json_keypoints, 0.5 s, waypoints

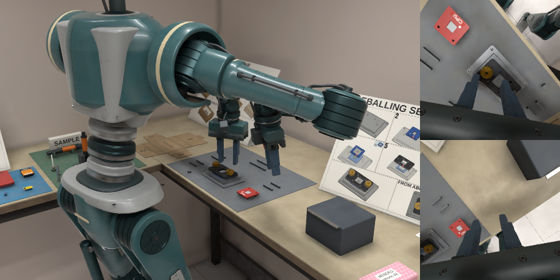R 285 -267 132, 10 -9 -99, -60 -80 1, 33. L 353 -48 72, -2 -1 -100, -34 94 0, 36. Base. Camera -632 -934 638, 67 65 -35, 69 -72 -2
{"right": {"points": [273.4, -256.1, 251.4, 300.8, -245.6, 132.1, 269.3, -287.9, 132.8]}, "left": {"points": [355.4, -47.4, 192.3, 343.0, -22.0, 72.3, 362.3, -74.9, 72.3]}, "base": [0.0, 0.0, 0.000]}

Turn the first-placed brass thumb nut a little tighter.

{"right": {"points": [273.5, -255.8, 251.4, 300.9, -245.4, 132.1, 269.4, -287.7, 132.9]}, "left": {"points": [405.1, 51.0, 236.6, 365.7, 66.0, 118.9, 404.8, 8.0, 119.2]}}
